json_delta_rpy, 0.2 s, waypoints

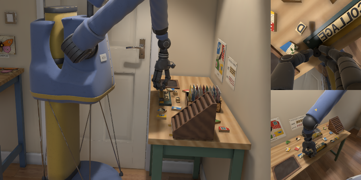R 485 72 865, 0 0 -100, -50 -87 0, 14, tips 0 -18 176, 15 18 178, -15 18 178. Base. Camera 824 -1874 1414, -24 93 -28, 97 26 3

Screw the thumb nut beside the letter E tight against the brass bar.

{"arm": {"position": {"x": 1.1, "y": -1.0, "z": 1.0}, "rotation": {"roll": 0.0, "pitch": 0.1, "yaw": -24.0}, "grip": 0.00, "thumb": {"thumb_x": 0.0, "thumb_y": 8.0, "thumb_z": -3.0}, "index": {"index_x": 0.0, "index_y": -5.0, "index_z": -2.0}, "middle": {"middle_x": 0.0, "middle_y": -7.0, "middle_z": -2.0}}, "base": {"forward": 0.0, "left": -0.1, "turn_left": 0.0}}
